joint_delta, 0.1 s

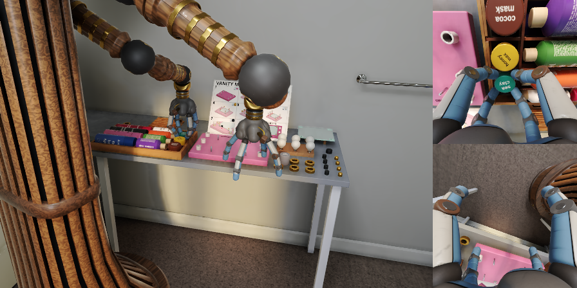R joints 98 67 -122 120 53 -77 -57, 410 -458 95, 0 0 -100, 0 100 0, 195, tips 0 -110 179, 109 0 179, 0 109 179, -109 0 179. L joints -78 62 110 92 -60 -73 -48, 578 -10 57, 2 1 -100, -91 42 -1, 45, tips 0 32 179, 32 0 179, 0 -32 180, -33 1 180. Torso joints 499. Base. Camera -580 -943 653, 77 50 -40, 55 -84 2

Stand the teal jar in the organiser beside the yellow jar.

Rt500500500 L500500500501500500500502t500502499i502500499m500499499r498500499 B500500500
